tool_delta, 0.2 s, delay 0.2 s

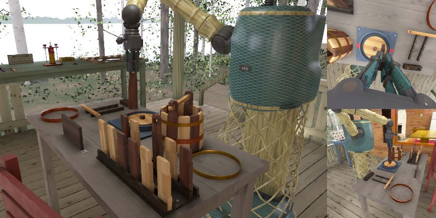R -141 209 1214, -1 100 -1, -52 0 86, 9. Base. Camera 1271, 0 32 95, 100 -1 0

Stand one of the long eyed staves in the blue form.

R484546524499500485491 B500500500
